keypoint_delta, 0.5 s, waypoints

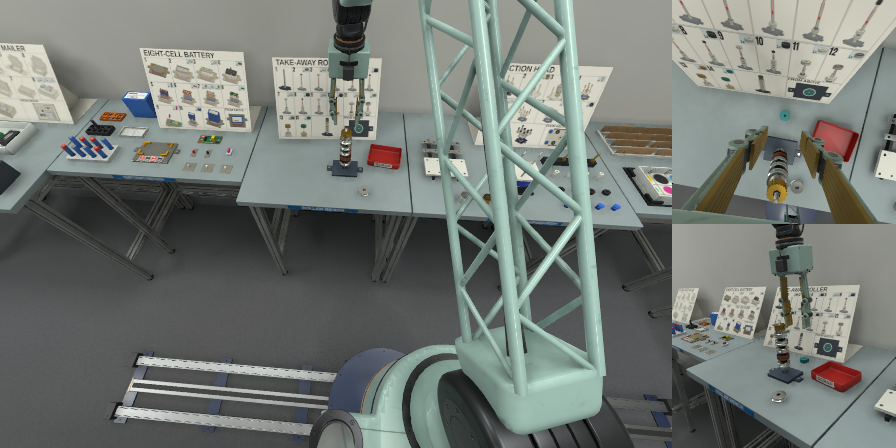R 37 612 847, 0 100 2, 100 0 -2, 64. Camera 788, 0 85 53, 100 0 0

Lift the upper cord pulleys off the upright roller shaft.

R499428423499501498499501495
